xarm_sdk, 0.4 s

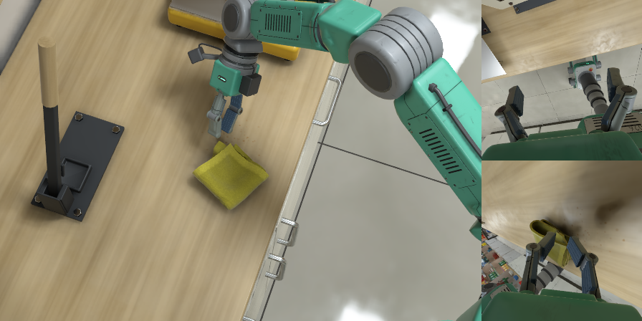R 572 -407 51, -1 62 -78, -36 -73 -58, 22. L 496 188 349, 0 0 -100, 0 -100 0, 116. Base. Camera 321 190 1377, 13 -38 -92, -93 -37 2
right.set_servo_cartesian([571.5, -407.3, 50.8, -143.6, 13.6, -16.5])
right.set_gripper_position(164)
left.set_servo_cartesian([495.6, 187.9, 348.6, -179.9, 0.1, 0.0])
left.set_gripper_position(850)
base.move(0.0, 0.0, 0.0)

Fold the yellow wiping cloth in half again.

right.set_servo_cartesian([571.2, -401.4, 42.4, -144.0, 26.5, -20.3])
right.set_gripper_position(186)
left.set_servo_cartesian([495.5, 187.6, 348.6, -179.9, 0.1, 0.0])
